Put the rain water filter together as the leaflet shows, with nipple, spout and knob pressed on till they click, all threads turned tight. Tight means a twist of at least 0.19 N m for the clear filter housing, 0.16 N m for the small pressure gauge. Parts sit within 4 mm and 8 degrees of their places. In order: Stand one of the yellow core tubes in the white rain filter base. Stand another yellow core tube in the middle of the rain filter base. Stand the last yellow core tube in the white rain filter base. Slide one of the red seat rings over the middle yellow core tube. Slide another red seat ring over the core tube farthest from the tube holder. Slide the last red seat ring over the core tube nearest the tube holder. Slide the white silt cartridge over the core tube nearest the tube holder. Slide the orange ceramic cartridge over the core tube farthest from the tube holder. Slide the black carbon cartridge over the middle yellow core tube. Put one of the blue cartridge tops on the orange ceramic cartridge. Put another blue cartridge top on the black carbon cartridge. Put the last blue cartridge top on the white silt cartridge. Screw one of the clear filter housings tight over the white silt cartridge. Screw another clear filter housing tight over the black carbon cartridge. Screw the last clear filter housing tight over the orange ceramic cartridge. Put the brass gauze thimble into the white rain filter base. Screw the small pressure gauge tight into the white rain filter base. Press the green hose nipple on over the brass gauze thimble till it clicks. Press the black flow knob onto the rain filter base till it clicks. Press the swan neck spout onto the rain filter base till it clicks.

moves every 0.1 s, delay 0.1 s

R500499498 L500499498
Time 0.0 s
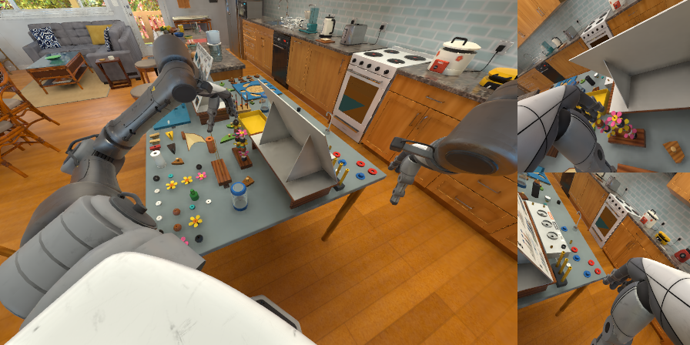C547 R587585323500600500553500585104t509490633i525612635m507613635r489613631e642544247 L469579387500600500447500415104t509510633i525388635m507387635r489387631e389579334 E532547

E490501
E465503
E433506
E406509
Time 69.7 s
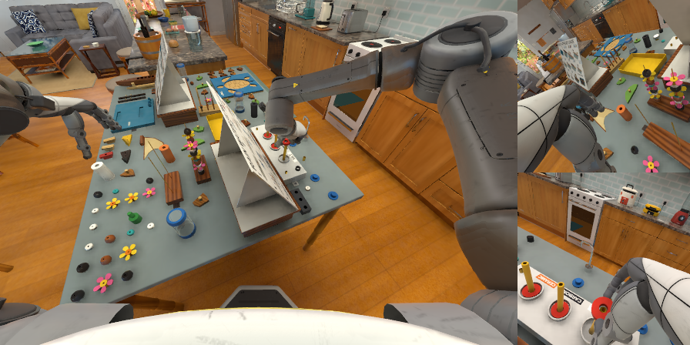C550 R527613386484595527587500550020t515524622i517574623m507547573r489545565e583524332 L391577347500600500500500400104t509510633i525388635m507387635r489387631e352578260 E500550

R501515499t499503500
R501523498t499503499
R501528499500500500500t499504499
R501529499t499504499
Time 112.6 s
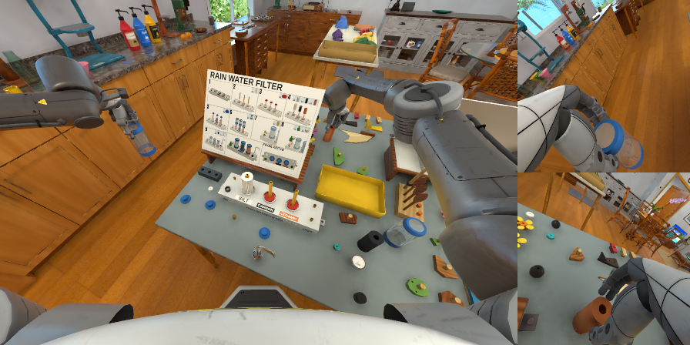C550 R589628431500600500577500564051t513517634i525585635m507585635r489544571e587549333 L390591377500600500534500406050t513484634i526416636m507417635r489453560e355524275 E500550

R500503498 Lt501483498
Lt501483498
Lt501483498
Lt501483498
Lt501483497
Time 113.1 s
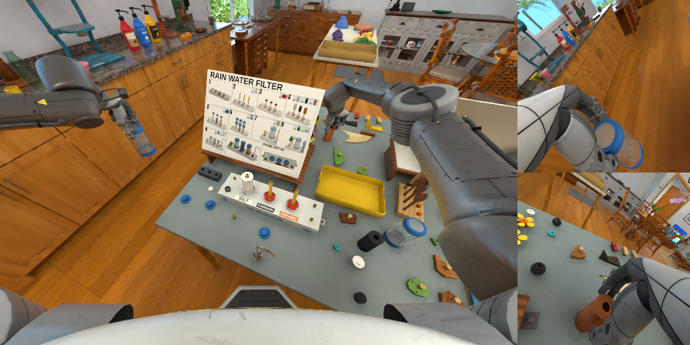C550 R589630431500600500577500564051t513517634i525585635m507585635r489544571e587550333 L390591377500600500534500406050t513484634i526416636m507417635r489453560e355524275 E500550

Lt501483497
Lt501483497
R501498497 Lt501483498
Lt501483498
R501499498 Lt501483498
Lt501483498
Rt500503500i500498500m500498500 Lt501483498
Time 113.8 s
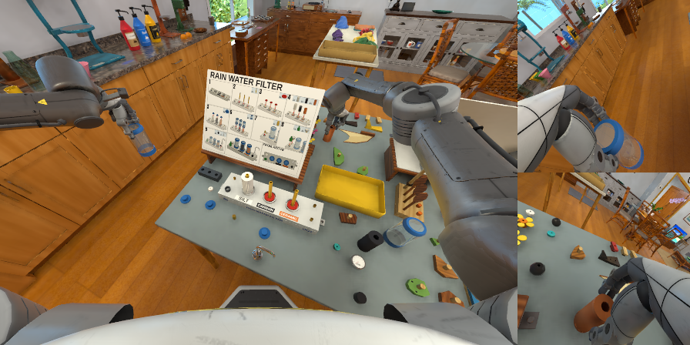C550 R590630431500600500577500564051t513517634i525585635m507585635r489544571e587550333 L390591377500600500534500406051t513484634i526416636m507417635r489453560e355524275 E500550

Rt501506500i500495500m500495500 Lt501483497
Rm500495500 Lt501483497
Rt501505500i500495500m500495500 Lt501483497
Rt501504500i500495500m500495500 Lt501483498
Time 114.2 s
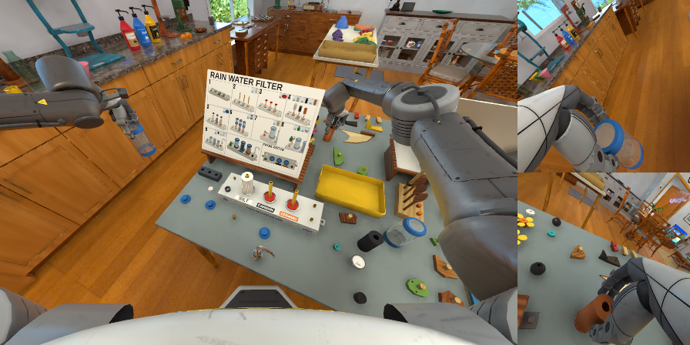C550 R589630431500600500577500564043t514522634i525581635m507580635r489544571e587550333 L390591377500600500534500406050t513484634i526416636m507417635r489453560e355524275 E500550

Rt501504500i500496500m500495500 Lt501483498
Rt500501500i500495500m500495500 Lt501483498
Rt500503499i500499500m500499499 Lt501483498
Rt501509498i500497499m500497498r500500498 Lt501483497
Rt501516497i500496499m500495498r500500497 Lt501483497
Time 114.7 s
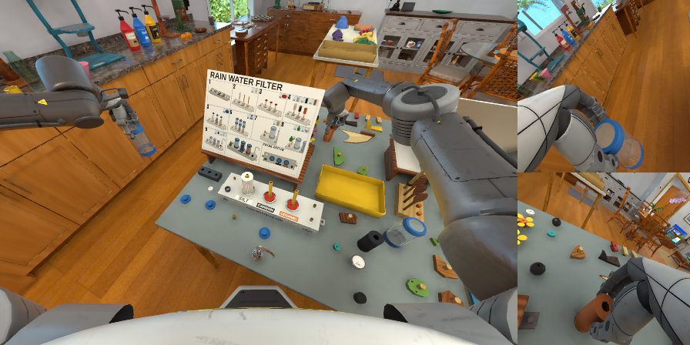C550 R589630431500600500577500564036t514523634i525576636m507576636r489544571e587550333 L390591377500600500534500406051t513484634i526416636m507417635r489453560e355524275 E500550

R500497497t501515497i499494499m500494498r500500497 Lt501483497
R500487494t501514497i499493499m499493498r500500497 Lt501483498
R500475489t501513497m499492498r500500497 Lt501483498
R499463479500501500500t501514497r500500497 Lt501483498
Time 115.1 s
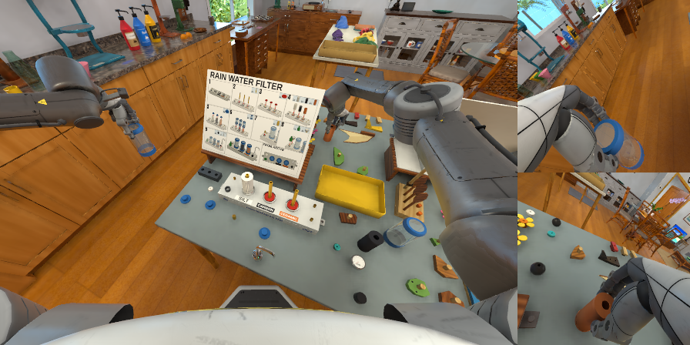C550 R589628430500600500577500564034t515526634i526576636m507576635r489544568e589548332 L390591377500600500534500406050t513484634i526416636m507417635r489453560e355524275 E500550

R497457469500503500500t501514497r500501497 Lt501483498
R497456464t501514497r500501497 Lt501483498
R497458462499503500500t501514497r500501497 Lt501483497
R496459461499503500500t501514497r500501497 Lt501483497
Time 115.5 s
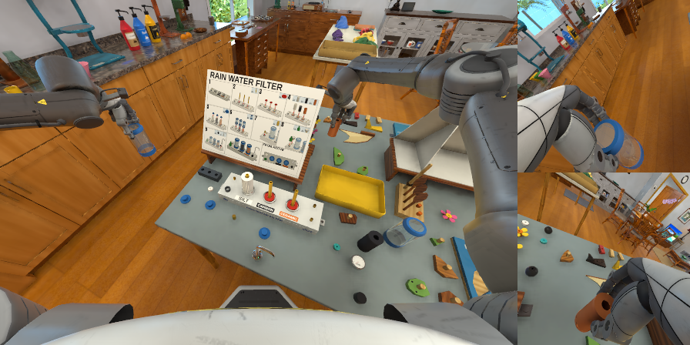C550 R588612420501600502578499562034t514526634i526576636m506576635r489545564e600531326 L390591377500600500534500406051t513484634i526416636m507417635r489453560e355524275 E500550

R496462460498503501500t501514497e517467481 Lt501483497
R496465457498504501500t501514497r500501499 Lt501483498
R495469454499504500500t500514497r500501499 Lt501483498
R495476450499503500500t500514497 Lt501483498
